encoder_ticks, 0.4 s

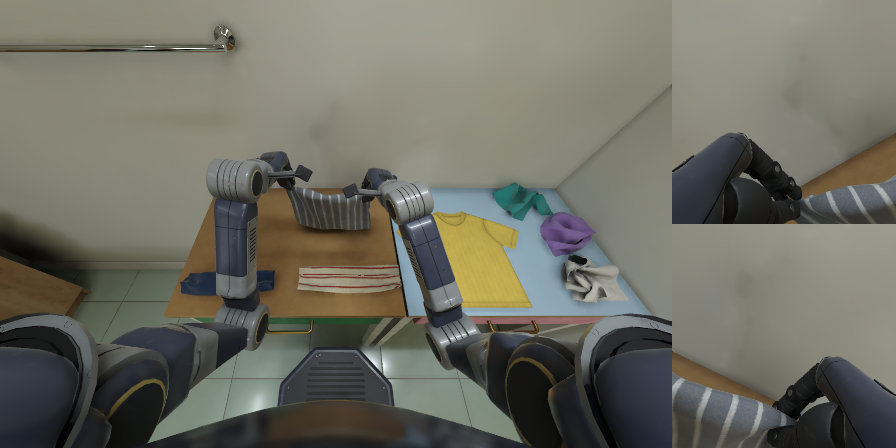R joints 12 23 -32 109 0 -76 30, 542 -82 976, 28 20 -94, 96 -6 27, 0, tips 15 36 125, 25 48 125, 8 49 126, -10 43 56, -22 41 51. L joints -7 29 -3 114 -3 -89 13, 538 126 1027, 27 -12 -96, -96 -3 -27, 0, tips 15 -38 126, 24 -50 126, 6 -50 126, -10 -43 56, -22 -42 51. Torso joints 597. Base. Head 0 54. Camera 106 0 1448, 58 0 -82, 0 -100 0
2179,2312,1687,3294,2045,1182,2389,0,15,36,125,25,48,125,8,49,126,-10,43,56,-22,41,51,1972,2374,2010,3340,2019,1034,2191,0,15,-38,126,24,-50,126,6,-50,126,-10,-43,56,-22,-42,51,597,0,0,2048,2049,2668

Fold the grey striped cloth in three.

2188,2259,1682,3320,2045,1161,2368,0,16,49,122,22,43,123,6,42,123,-10,43,55,-21,41,51,1969,2321,2009,3371,2018,1017,2197,0,16,-53,121,23,-44,123,6,-43,123,-10,-43,56,-21,-41,52,597,0,0,2048,2047,2668
